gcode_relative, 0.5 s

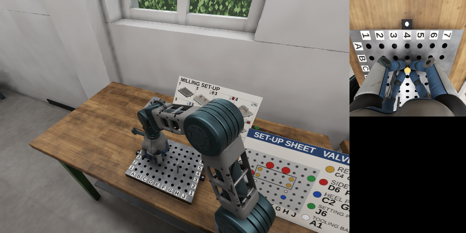R 369 446 904, 3 0 -100, 72 -70 2, 21, tips 0 -21 157, 20 0 157, 0 20 157, -20 0 157. Base. Head 24 43. Camera 16 197 1552, 67 30 -68, 41 -91 0

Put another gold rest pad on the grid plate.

G91 G1 X2.8 Y-3.3 Z19.5 A0.0 B0.0 C0.0 S28.0
M100 (thumb) 0.0 -2.2 -0.1
M100 (index) 3.9 0.0 -0.1
M100 (middle) 0.0 3.9 -0.1
M100 (ring) -2.7 0.0 -0.1
